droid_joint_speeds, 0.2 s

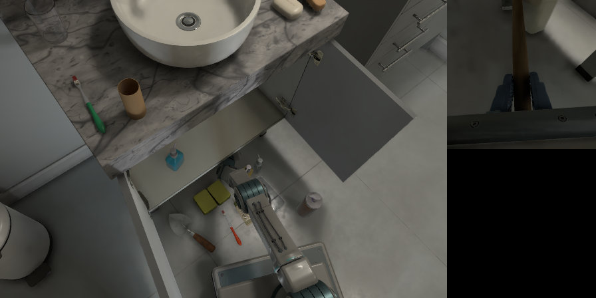R joints -8 104 -3 47 42 -37 -41, 803 -3 54, 83 -30 -47, -15 -93 34, 21. Torso joints 26. Camera 128 266 1496, 41 -15 -90, -24 -97 5

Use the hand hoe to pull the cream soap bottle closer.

[-0.05, -0.39, 0.03, 0.77, -0.08, -0.16, 0.19, 1.00, 0.000]
